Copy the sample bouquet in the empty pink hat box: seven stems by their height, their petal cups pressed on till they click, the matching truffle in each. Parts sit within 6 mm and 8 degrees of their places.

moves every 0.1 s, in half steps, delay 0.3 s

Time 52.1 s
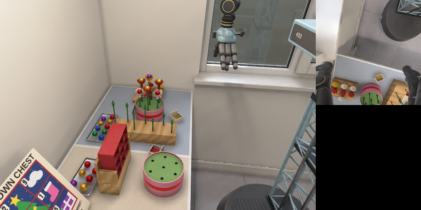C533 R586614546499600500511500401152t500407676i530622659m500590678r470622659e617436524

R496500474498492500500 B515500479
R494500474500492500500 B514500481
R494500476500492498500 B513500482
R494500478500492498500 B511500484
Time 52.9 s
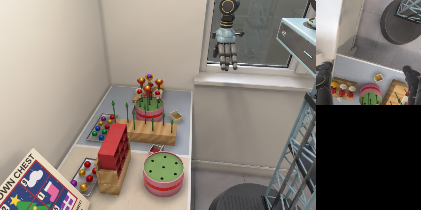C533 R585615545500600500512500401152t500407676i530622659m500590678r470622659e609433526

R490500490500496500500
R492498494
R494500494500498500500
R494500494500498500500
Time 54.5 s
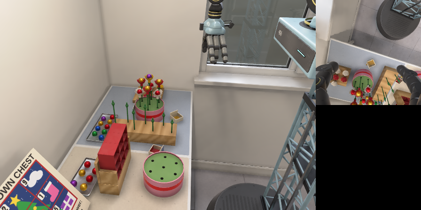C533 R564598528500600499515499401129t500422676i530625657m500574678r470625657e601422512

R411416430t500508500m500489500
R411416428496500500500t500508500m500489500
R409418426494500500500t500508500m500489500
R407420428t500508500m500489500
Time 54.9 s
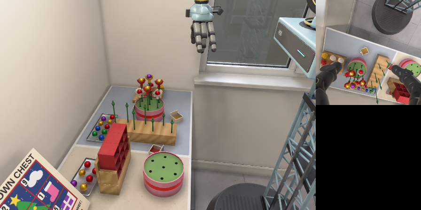C533 R545580513501600498515497401109t500429676i530625657m500562678r470625657e602413498

R405426428494500502500t500509499m500489500
R403438426t500509499m500488500
R409456430496500500500t500509500m500488500
R431488449494500498500t500509500m500488500
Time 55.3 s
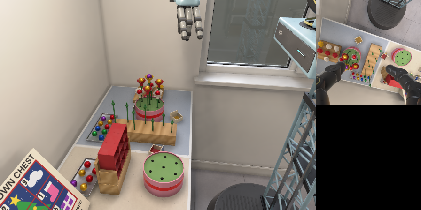C533 R527563498501600496515495401087t500438676i530625657m500548678r470625657e601407487

R459514469494500500500t500510500m500489500
R482518488t500511500m500489500
R496508496498500502500t500512500m500495500
Rt500512500m500496500
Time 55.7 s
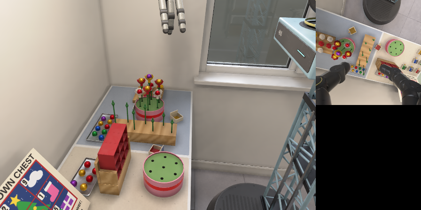C533 R510557484502600492514492401062t500448676i530625657m500534678r470625657e594407483

Rt500512500
Rt500512500m500498500
Rt500503500i500500501m500494499r500500501
Rt500509497i500495504m500483494r500495504
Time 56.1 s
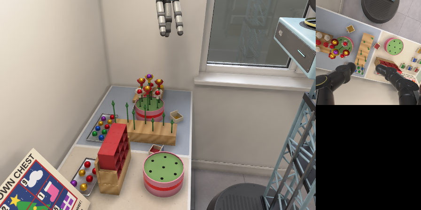C533 R509558483501600491514491401041t500462676i530625657m500526678r470625657e592409485

Rt500502500i500499500m500501500r500499500
Rm500505501
R500506500t500501501i500505496m500509503r500505496e498506498
R500514500r500508493e498516498
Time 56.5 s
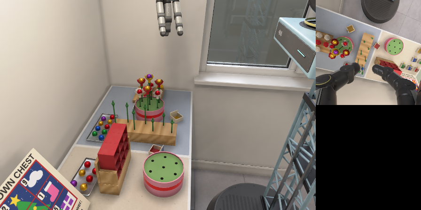C533 R509558483501600491515491401021t500471675i530621660m500515675r470621660e592409485

R500522500t500502500r500505496e500524500
R500528500i500504496r500503497e500530500
R502536500e500536500
R500544500e498542500
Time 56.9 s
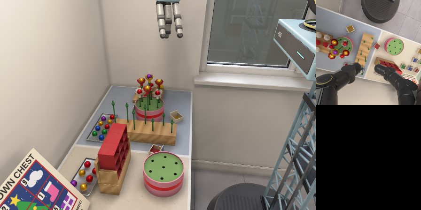C533 R509560483501600491515491401028t500472676i530622660m500524678r470624658e592411485

R500548500i500504496e496546502
R500550500i500503497e494546504
R500546500e496544502
R500544500e498542500
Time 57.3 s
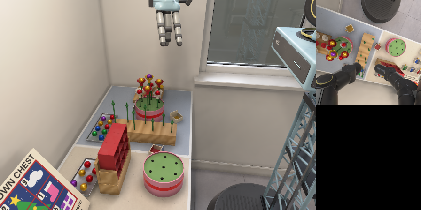C533 R509569484501600491515491401028t500473676i530621660m500524678r470625657e592418485

R500542500e500542500
R502542500i500503497e500542500
R502538502e502542500
R500540500e500542500
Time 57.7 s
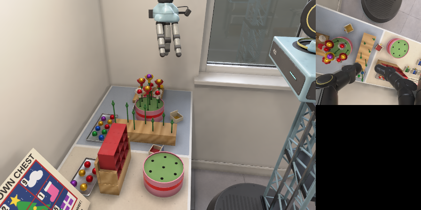C533 R509579483501600491514491401028t500473676i530621661m500524678r470625657e591427485

R500540500i500503497e500542500
R500542500e498542500
R500540500i500503497e500542500
R500540500i500503497e500542500
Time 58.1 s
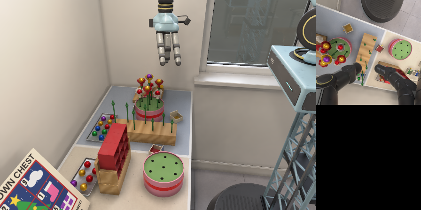C533 R509587484501600491514491401028t500473676i530619662m500524678r470625657e591436485

R500540500i500503497e500542498
R500540500i500503497e500542498
R500544500i500504496e498544500
R500544500e500544500
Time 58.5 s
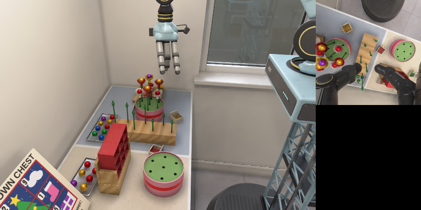C533 R509596484501600491514491401028t500473676i530617664m500524678r470625657e591445485

R500542500i500506495e500544500
R500542500e500544500
R500542500e500544500
R500544500i500505496e500544500
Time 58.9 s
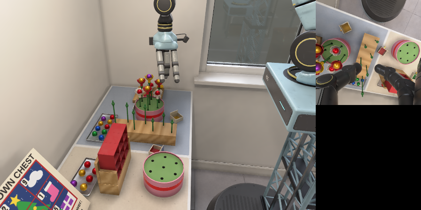C533 R509605484501600491515491401028t500473676i530615665m500524678r470625657e591454485

R500542500i500505496e500544500
R502544500i500505496e500544500
R502542500i500504496e500544500
R500542500e500542500
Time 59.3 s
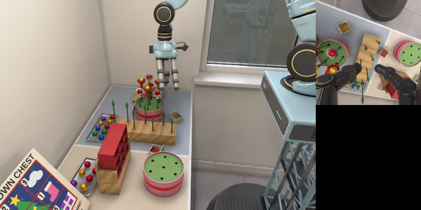C533 R509614484501600491514491401028t500473676i530619662m500524678r470625657e591463485

R500542500e498542500
R500540500e500542500
R500542500e500542500
R500540500e500542500
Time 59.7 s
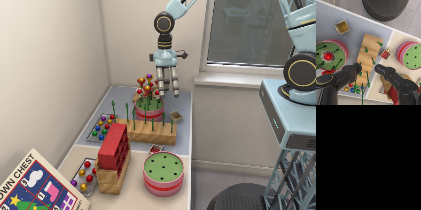C533 R509623484501600491514491401028t500473676i530624658m500524678r470625657e591472485

R500542498e498542500
R500538500e500540498
R500540500e500542500
R500542500e500544500
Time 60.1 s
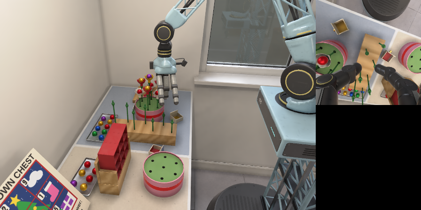C533 R509632484501600491514491401028t500473676i530624657m500524678r470625657e591480485

R500544500e500544500
R500540500e500542498
R500534500e504540498
R500528500e506536496
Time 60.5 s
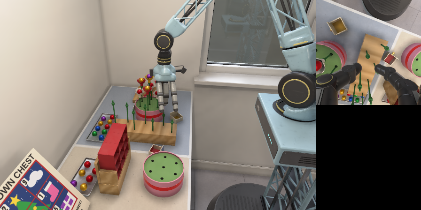C533 R509640484501600491514491401028t500473676i530624657m500524678r470625657e591489485

R500520500e504526496
R500512500e500514498
hold
hold
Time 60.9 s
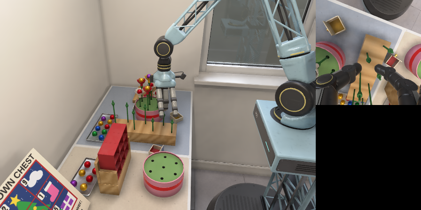C533 R509647484501600491514491401028t500473676i530624657m500524678r470625657e592497485

hold
R500504498
R496522496
R492544496498500498500
R494564496
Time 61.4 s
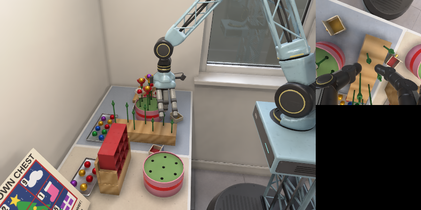C533 R509648484501600491515491401028t500473676i530624657m500524678r470625657e592499485

R498570498t500501500m500498500
R500560498t500504500m500495500
R500544500
R502524500t500504500
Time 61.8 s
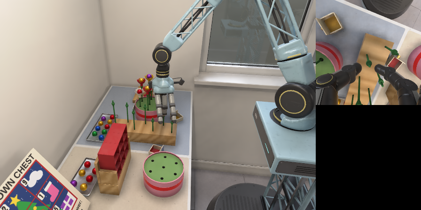C533 R508656483502599490514490402028t500473676i530624657m500524678r470625657e586503488

Rt500501500m500497499r500499501
Rt500506498i500496504m500490496r500495504
Rt500502500i500501500m500498500r500500501
Rt500503501m500498502r500501499
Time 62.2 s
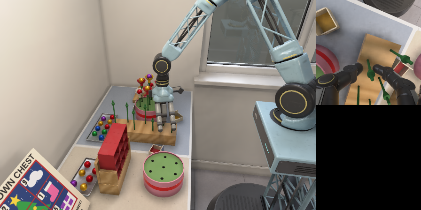C533 R508666483502599490514490402020t500477675i530624657m500520678r470625657e580508491

Rt500502501m500500502
Rt500503501i500501499m500496501
Rt500505500m500495500
Rt500505500m500495500
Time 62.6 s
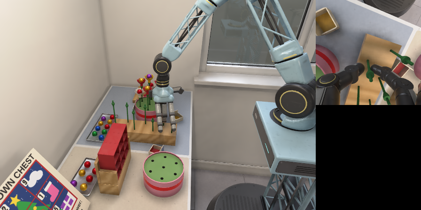C533 R508666483502600490514490402013t500480675i530624658m500516678r470623658e581508491

Rt500505500m500499500
Rt500505500m500500499
Rt500505500
Rt500503499i500501499m500491497r500499501
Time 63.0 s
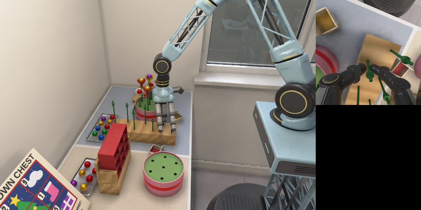C533 R508666483502600490514490402005t500484676i530623658m500512679r470624657e581508491

Rt500506497i500497502m500484494r500494505
Rt500509495i500493506m500480491r500493506
Ri500492507m500482492r500492506
Rt500507497i500496503m500486494r500495503
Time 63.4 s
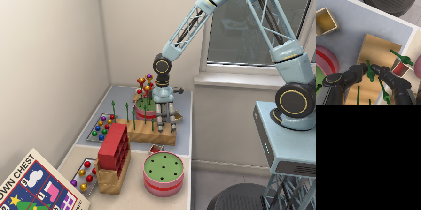C533 R508666483502600490514490402001t500488676i530623659m500513678r470624657e581508491

Rt500502500i500502498m500496499r500501499
Rt500499501i500505496m500502501r500506496
Rt500498500i500505496m500502500
Rt500498500m500502500
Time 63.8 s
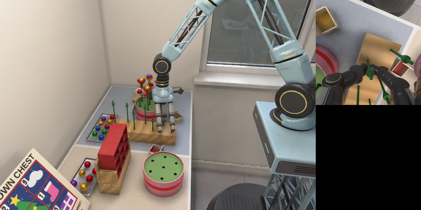C533 R507666482502600490514490402000t500489675i530613666m500509678r470615664e580508491

Rt500498500
Rt500496500m500502499
Rt500493500i500502498m500506499r500501499
Rt500493500i500504497m500509499r500502498
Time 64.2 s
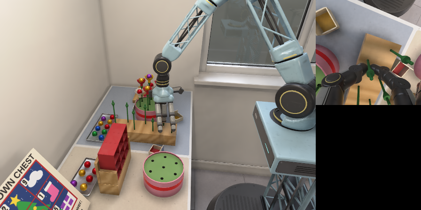C533 R508666483502600490514490402002t500487676i530618663m500513679r470621660e581508491

Ri500505496m500505500r500503497
Rt500497500
Ri500502498
Rr500501499
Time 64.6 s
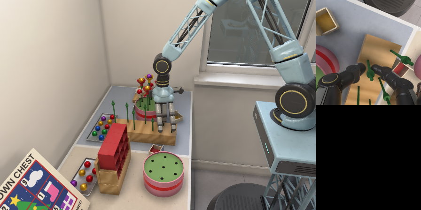C533 R508666483502600490514490402013t500481676i530620661m500518677r470622660e581508491

hold
Ri500503497
hold
hold
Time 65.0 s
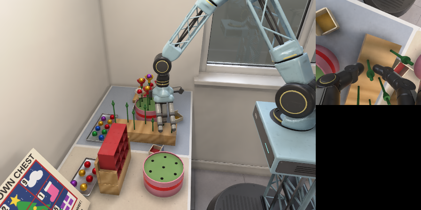C533 R508666483502600490514490402018t500478676i530623659m500520678r470624657e581508491

R500498502
R502498504t500502500i500502498m500499500
Rt500505500m500496500
hold
Rt500505500i500503497m500496500
Rt500505500m500496500
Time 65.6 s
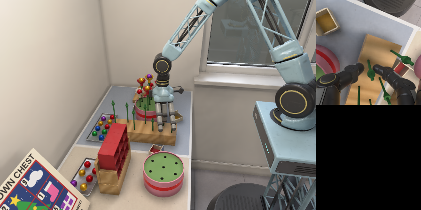C533 R508666483502600490514490402017t500479676i530622660m500519678r470624657e581508491

Rt500505500m500496500
Rt500505500m500501500
Rt500505500m500501500
Rt500501499m500496499
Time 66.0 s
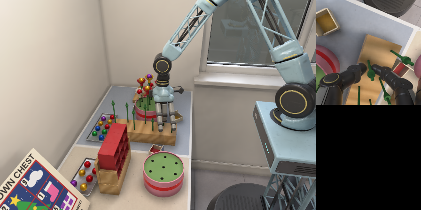C533 R508666483502600490514490402007t500485676i530621660m500515678r470624657e581508491

Rt500504497i500501499m500489496r500496504
Rt500505497i500496503m500488496r500493506
Ri500493505r500493506
Ri500493505r500492506
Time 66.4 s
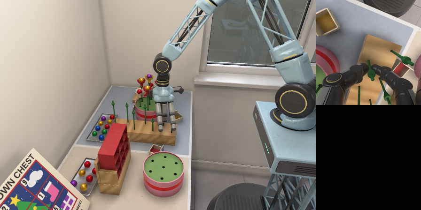C533 R508666483502600490514490402003t500489676i530621661m500515678r470624657e581508491

Rt500505498i500496503r500492506
Rt500506498m500489496r500492506
Ri500501499m500488495r500492505
Rt500505498m500491496r500495503
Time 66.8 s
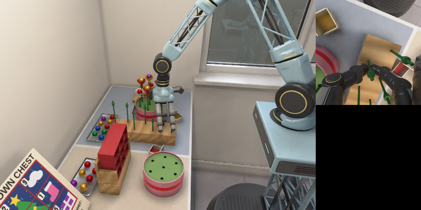C533 R508666483502600490514490402000t500489675i530608670m500513678r470615664e581508491

Rt500501499m500497499r500501499
Rt500499500i500502499m500501500r500506496
Ri500502499r500505497
Rt500499500i500503498m500501500
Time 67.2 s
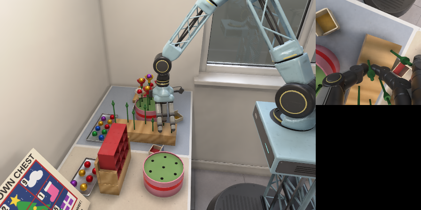C533 R508666483502600490514490402000t500490675i530605672m500513678r470607670e581508491

Rt500498500
Rt500496500m500502500
Rt500492500i500507495m500506499r500504497
Rt500492501i500511492m500506500r500508494
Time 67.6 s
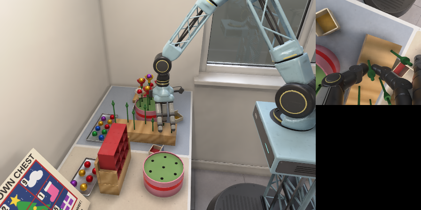C533 R508666483502600490514490402004t500488675i530606671m500515678r470613667e581508491

Ri500511492m500503500r500509493
Ri500510492m500500501r500507494
Rt500498500i500507494m500499500r500504496
Ri500505495r500503497
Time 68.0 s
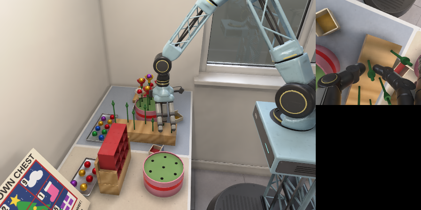C533 R508666483502600490514490402016t500481675i530615665m500521678r470618663e581508491

hold
Ri500504496
hold
Ri500505496
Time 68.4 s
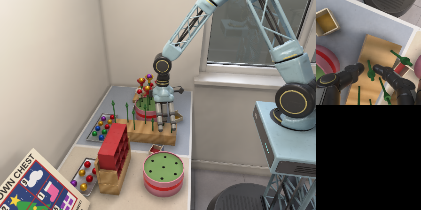C533 R508666483502600490514490402018t500479676i530621660m500520678r470624658e581508491

R502500500t500501500m500499500
Rt500505500m500495500
hold
Rt500505500m500495500
Rt500505500m500495500
